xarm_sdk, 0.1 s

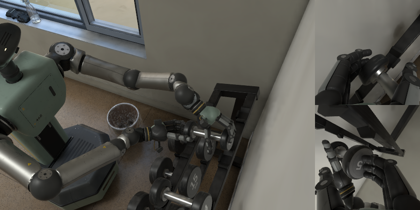R 720 170 783, 80 59 -12, -55 64 -54, 76, tips 0 -98 131, 23 -4 137, 0 -4 137, -23 -5 137. L 904 150 864, 88 -25 -41, -48 -52 -71, 82, tips 0 99 130, 23 1 140, 0 -1 138, -23 -5 142. Camera 928 -376 1740, -31 51 -80, 90 43 -7
right.set_servo_cartesian([720.1, 170.1, 783.0, -102.6, 56.5, -64.4])
right.set_gripper_position(511)
right.move_thumb(0.0, -98.0, 131.0)
right.move_index(23.0, -4.5, 137.0)
right.move_middle(0.0, -4.4, 137.3)
right.move_ring(-23.0, -5.0, 136.8)
left.set_servo_cartesian([904.2, 149.7, 864.3, -120.2, -35.0, -87.3])
left.set_gripper_position(550)
left.move_thumb(0.0, 98.7, 130.1)
left.move_index(23.0, 0.6, 140.2)
left.move_middle(0.0, -0.6, 138.4)
left.move_ring(-23.0, -4.9, 142.4)

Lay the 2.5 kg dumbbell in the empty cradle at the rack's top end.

right.set_servo_cartesian([738.3, 208.2, 801.8, -100.0, 56.7, -63.5])
right.set_gripper_position(410)
right.move_thumb(0.0, -98.4, 131.3)
right.move_index(23.0, -15.5, 129.8)
right.move_middle(0.0, -14.6, 132.3)
right.move_ring(-23.0, -13.4, 133.1)
left.set_servo_cartesian([896.3, 194.7, 867.7, -120.4, -34.7, -86.6])
left.set_gripper_position(449)
left.move_thumb(0.0, 98.0, 130.7)
left.move_index(23.0, 0.5, 139.7)
left.move_middle(0.0, 16.5, 124.3)
left.move_ring(-23.0, 13.5, 129.6)
